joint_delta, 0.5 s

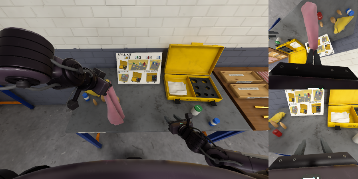R joints 21 79 -89 130 38 -32 57, 389 -222 197, 78 19 -60, 19 -98 -6, 50. L joints 109 57 -83 141 -79 -8 140, 425 115 454, 53 -24 -81, 55 83 12, 3. Torso joints 942. Base. Head 0 52. Camera 130 -1 797, 62 0 -78, 0 -100 0

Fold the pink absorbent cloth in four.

R500499500498500501500500 L530367454485497388785502 T501 B500500500
